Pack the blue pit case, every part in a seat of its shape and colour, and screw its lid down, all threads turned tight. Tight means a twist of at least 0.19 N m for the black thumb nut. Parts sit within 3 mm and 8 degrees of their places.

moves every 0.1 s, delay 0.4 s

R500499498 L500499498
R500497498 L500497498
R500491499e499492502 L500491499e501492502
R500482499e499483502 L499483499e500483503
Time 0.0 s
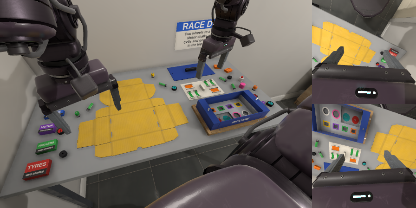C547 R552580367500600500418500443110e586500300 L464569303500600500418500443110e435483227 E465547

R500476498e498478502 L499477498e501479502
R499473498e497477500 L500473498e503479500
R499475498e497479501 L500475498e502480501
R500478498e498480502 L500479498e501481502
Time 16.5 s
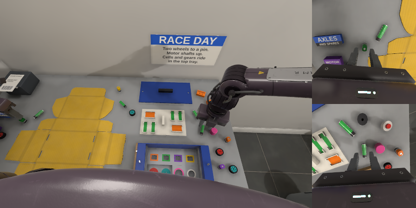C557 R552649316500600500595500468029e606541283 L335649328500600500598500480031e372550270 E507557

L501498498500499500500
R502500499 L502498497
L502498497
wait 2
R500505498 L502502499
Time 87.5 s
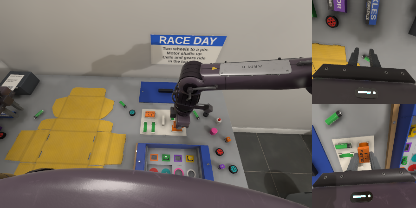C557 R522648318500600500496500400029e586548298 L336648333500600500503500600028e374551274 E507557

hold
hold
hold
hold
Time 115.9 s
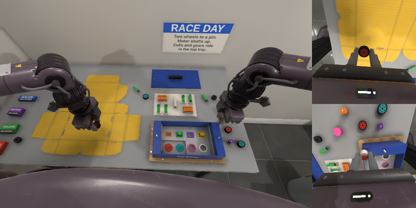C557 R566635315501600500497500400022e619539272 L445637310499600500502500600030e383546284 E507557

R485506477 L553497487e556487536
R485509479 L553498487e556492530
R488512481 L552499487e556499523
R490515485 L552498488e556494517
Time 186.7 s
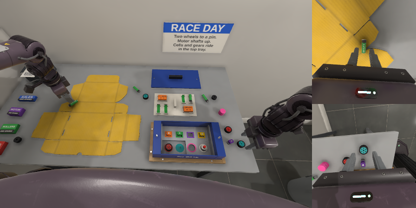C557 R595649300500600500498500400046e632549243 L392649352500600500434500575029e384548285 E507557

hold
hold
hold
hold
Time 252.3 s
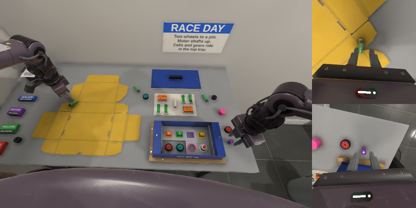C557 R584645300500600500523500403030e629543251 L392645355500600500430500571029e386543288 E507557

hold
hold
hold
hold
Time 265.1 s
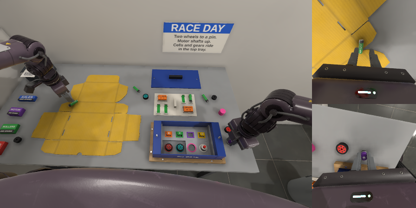C557 R584653300500600500520500402014e628545254 L392645355500600500430500571029e386543288 E507557

hold
hold
hold
hold
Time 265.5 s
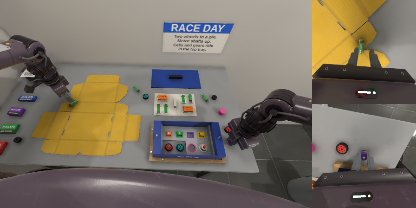C557 R584653300500600500520500402014e628545254 L392645355500600500430500571029e386543288 E507557

hold
hold
hold
hold
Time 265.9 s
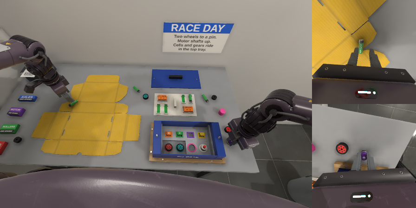C557 R584653300500600500520500402014e628545254 L392645355500600500430500571029e386543288 E507557

hold
hold
hold
hold
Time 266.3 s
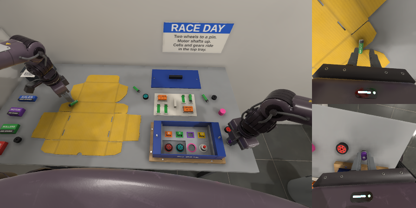C557 R584653300500600500520500402014e628545254 L392645355500600500430500571029e386543288 E507557

hold
hold
hold
hold
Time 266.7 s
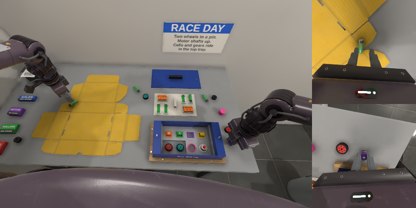C557 R584653300500600500520500402014e628545254 L392645355500600500430500571029e386543288 E507557

hold
hold
hold
hold
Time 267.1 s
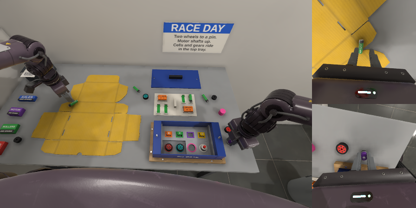C557 R584653300500600500520500402014e628545254 L392645355500600500430500571029e386543288 E507557

hold
hold
R501493499
R500485499500501501500
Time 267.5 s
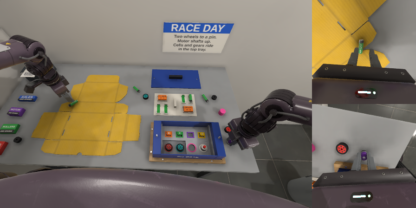C557 R584653300500600500520500402014e628545254 L392645355500600500430500571029e386543288 E507557

R497473500500503501500
R494462501500504500500 L501499498
R484458502500505500500 L501499498
R474461504500505500500 L501499498
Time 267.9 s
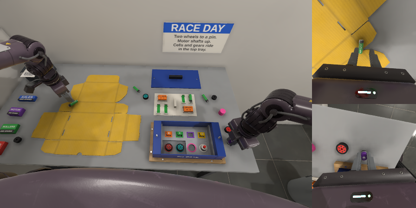C557 R583654302500600500521500402014e629549255 L390649353500600500429500570029e385548286 E507557

R463472506500505499500 L501499498500501500500
R454485508500506500500
R451499509500506500500 L501499498
R451509508500506501500
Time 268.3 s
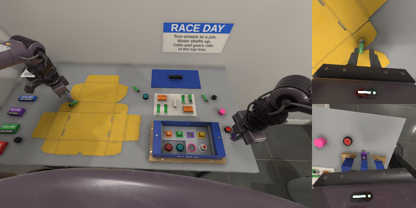C557 R578639303499600500515501401014e628545256 L390649353500600500429500570029e385548286 E507557

R454516508500506501500e468505543 L501499498
R458521507500505501500e466507539 L502499498500501500500
R469521505500504500500e474512528
R480519502500503500500e481514518
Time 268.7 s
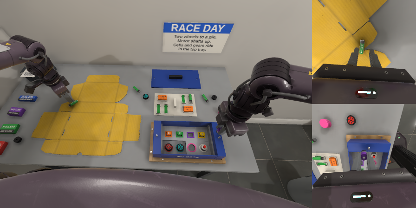C557 R557631305500600500504500400014e618538273 L392645354500600500430500572029e385543287 E507557

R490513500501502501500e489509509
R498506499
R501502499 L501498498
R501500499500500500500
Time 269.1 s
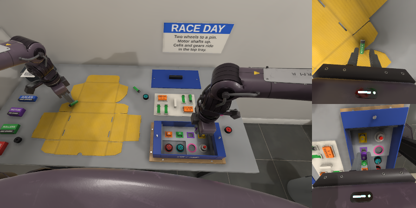C557 R541646310500600499498499400014e604549289 L391652355500600499431500572029e384550289 E507557

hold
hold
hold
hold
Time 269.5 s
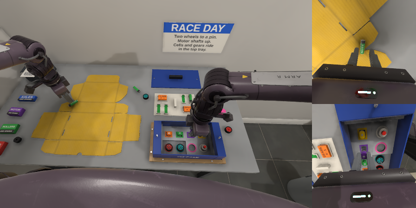C557 R539648311500600500497500400000e604550289 L391651355500600500431500572029e383549288 E507557

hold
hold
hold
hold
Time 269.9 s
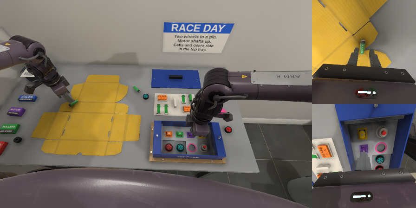C557 R539648311500600500497500400000e604550289 L391651355500600499431500572029e384549289 E507557

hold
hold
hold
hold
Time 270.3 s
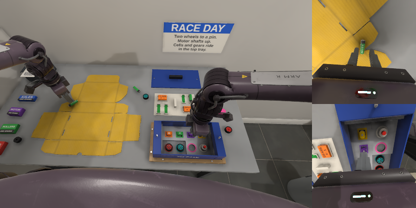C557 R541642308500600500496500400000e606544287 L393645353500600500431500572029e385543287 E507557

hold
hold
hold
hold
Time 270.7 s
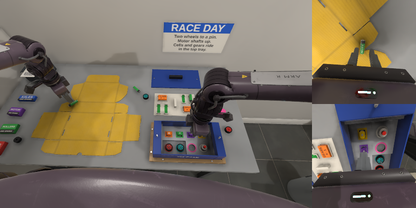C557 R541642308500600500496500400000e606544287 L393645353500600500431500572029e385543287 E507557

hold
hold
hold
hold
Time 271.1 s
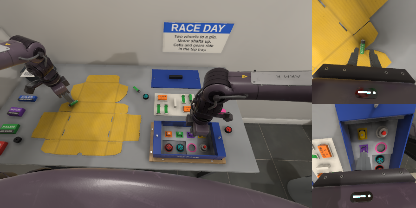C557 R541642308500600500496500400000e606544287 L393645353500600500431500572029e385543287 E507557

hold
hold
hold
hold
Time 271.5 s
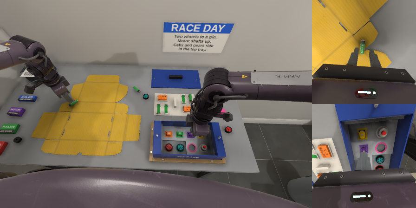C557 R541642308500600500496500400000e606544287 L393645353500600500431500572029e385543287 E507557

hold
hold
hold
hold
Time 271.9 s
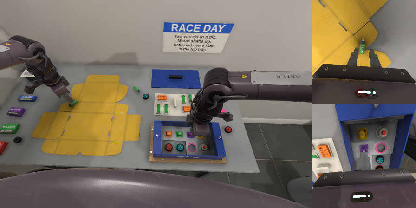C557 R541642308500600500496500400000e606544287 L393645353500600500431500572029e385543287 E507557

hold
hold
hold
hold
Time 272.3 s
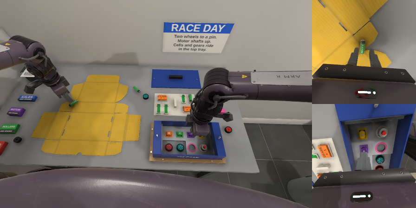C557 R541642308500600500496500400000e606544287 L393645353500600500431500572029e385543287 E507557

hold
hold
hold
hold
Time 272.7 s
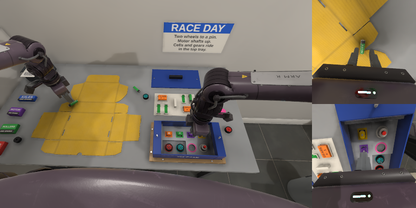C557 R541642308500600500496500400000e606544287 L393645353500600500431500572029e385543287 E507557

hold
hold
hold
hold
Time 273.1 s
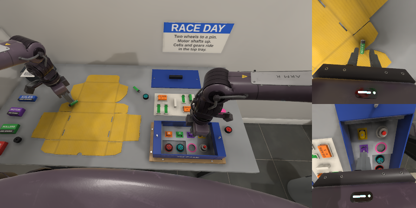C557 R541642308500600500496500400000e606544287 L393645353500600500431500572029e385543287 E507557

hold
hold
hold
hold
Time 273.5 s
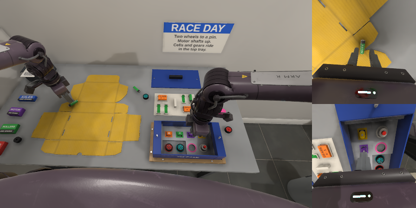C557 R541642308500600500496500400000e606544287 L393645353500600500431500572029e385543287 E507557

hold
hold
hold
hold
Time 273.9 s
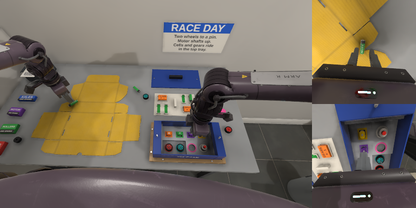C557 R541642308500600500496500400000e606544287 L393645353500600500431500572029e385543287 E507557

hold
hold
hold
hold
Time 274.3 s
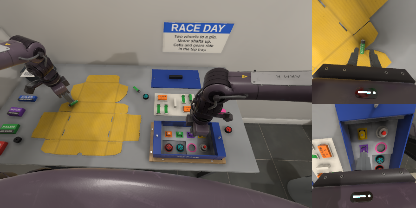C557 R541642308500600500496500400000e606544287 L393645353500600500431500572029e385543287 E507557

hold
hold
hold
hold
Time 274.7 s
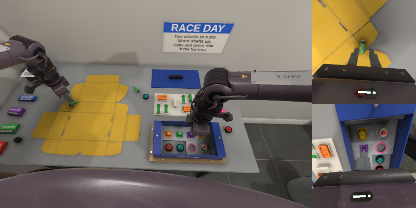C557 R541642308500600500496500400000e606544287 L393645353500600500431500572029e385543287 E507557

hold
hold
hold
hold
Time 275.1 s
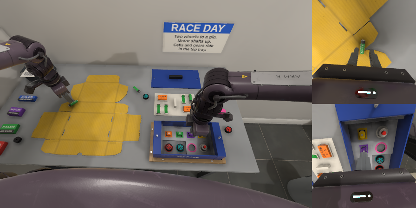C557 R541642308500600500496500400000e606544287 L393645353500600500431500572029e385543287 E507557

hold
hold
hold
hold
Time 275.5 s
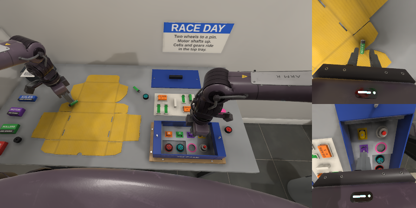C557 R541642308500600500496500400000e606544287 L393645353500600500431500572029e385543287 E507557

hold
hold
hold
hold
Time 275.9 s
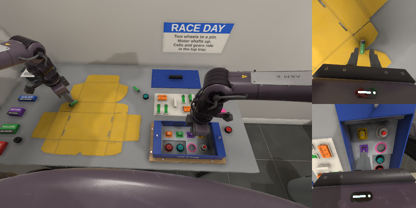C557 R541642308500600500496500400000e606544287 L393645353500600500431500572029e385543287 E507557

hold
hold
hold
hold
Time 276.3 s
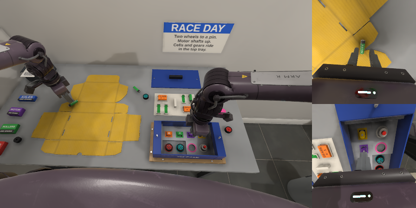C557 R541642308500600500496500400000e606544287 L393645353500600500431500572029e385543287 E507557

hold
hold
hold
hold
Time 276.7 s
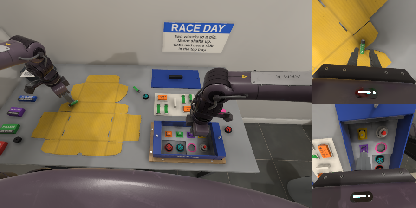C557 R541642308500600500496500400000e606544287 L393645353500600500431500572029e385543287 E507557

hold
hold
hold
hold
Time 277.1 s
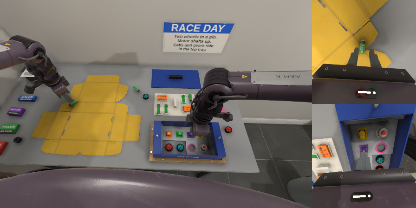C557 R541642308500600500496500400000e606544287 L393645353500600500431500572029e385543287 E507557

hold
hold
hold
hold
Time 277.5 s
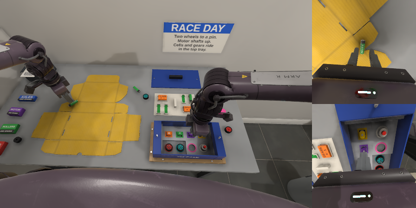C557 R541642308500600500496500400000e606544287 L393645353500600500431500572029e385543287 E507557

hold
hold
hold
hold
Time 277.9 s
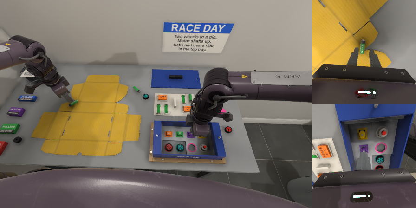C557 R541642308500600500496500400000e606544287 L393645353500600500431500572029e385543287 E507557

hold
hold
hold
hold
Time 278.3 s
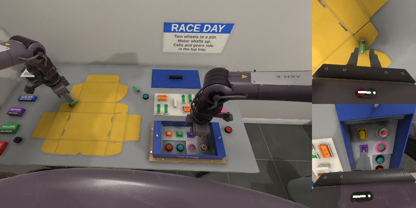C557 R541642308500600500496500400000e606544287 L393645353500600500431500572029e385543287 E507557

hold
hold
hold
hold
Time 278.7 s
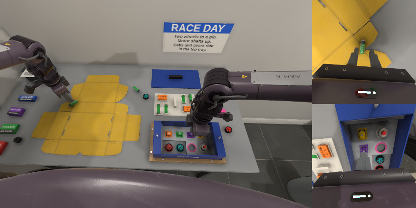C557 R541642308500600500496500400000e606544287 L393645353500600500431500572029e385543287 E507557

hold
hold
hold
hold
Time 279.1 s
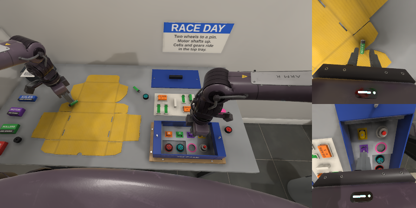C557 R541642308500600500496500400000e606544287 L393645353500600500431500572029e385543287 E507557

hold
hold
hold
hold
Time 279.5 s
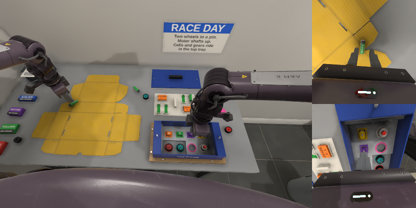C557 R541642308500600500496500400000e606544287 L393645353500600500431500572029e385543287 E507557

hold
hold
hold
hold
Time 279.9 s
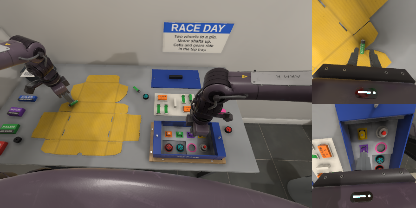C557 R541642308500600500496500400000e606544287 L393645353500600500431500572029e385543287 E507557

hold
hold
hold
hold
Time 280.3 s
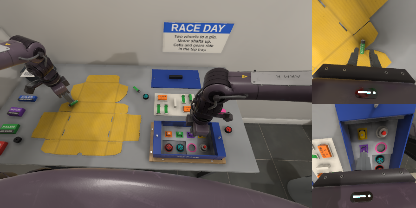C557 R541642308500600500496500400000e606544287 L393645353500600500431500572029e385543287 E507557

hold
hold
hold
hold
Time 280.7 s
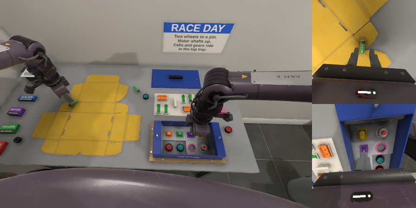C557 R541642308500600500496500400000e606544287 L393645353500600500431500572029e385543287 E507557

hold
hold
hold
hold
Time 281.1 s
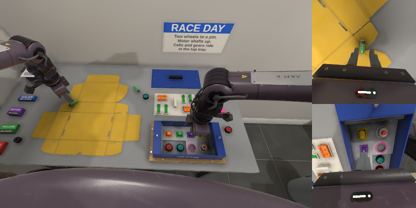C557 R541642308500600500496500400000e606544287 L393645353500600500431500572029e385543287 E507557

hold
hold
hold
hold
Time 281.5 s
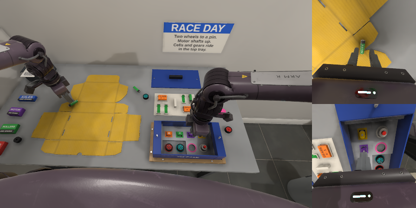C557 R541642308500600500496500400000e606544287 L393645353500600500431500572029e385543287 E507557

hold
hold
hold
hold
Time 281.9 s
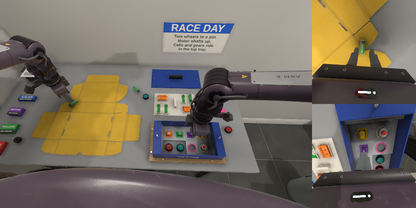C557 R541642308500600500496500400000e606544287 L393645353500600500431500572029e385543287 E507557

hold
hold
hold
hold
